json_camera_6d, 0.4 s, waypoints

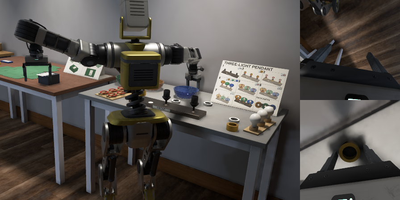R 317 -84 2191, 5 92 40, 71 25 -66, 80. L -595 -114 1578, -5 95 30, -95 5 -30, 110. Base. Camera 599, 5 -95 -30
{"right": {"position": [0.317, -0.084, 2.191], "rotation": [0.702, -0.317, 0.638, 0.710, 0.247, -0.659], "gripper": 0.080}, "left": {"position": [-0.595, -0.114, 1.578], "rotation": [0.304, 0.304, -0.903, -0.951, 0.048, -0.304], "gripper": 0.110}, "base": [0.000, 0.000, 0.000]}

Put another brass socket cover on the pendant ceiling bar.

{"right": {"position": [0.317, -0.084, 2.192], "rotation": [0.702, -0.312, 0.640, 0.710, 0.247, -0.659], "gripper": 0.052}, "left": {"position": [-0.595, -0.114, 1.578], "rotation": [0.305, 0.304, -0.902, -0.951, 0.048, -0.305], "gripper": 0.110}, "base": [0.000, 0.000, 0.000]}
